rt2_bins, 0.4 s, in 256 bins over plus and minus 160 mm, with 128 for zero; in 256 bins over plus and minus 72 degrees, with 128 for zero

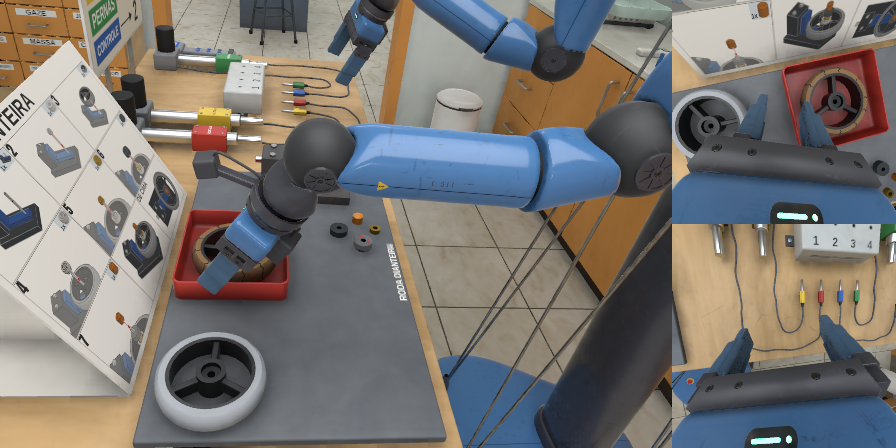R 474 -430 162, 40 -22 -89, 10 -96 28, 94. L 672 145 89, 48 -21 -85, -40 -92 0, 46. Camera 617 651 532, -13 -80 -59, -99 9 10

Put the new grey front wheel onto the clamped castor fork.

0 128 128 128 128 128 128 0 132 195 126 128 127 142 130
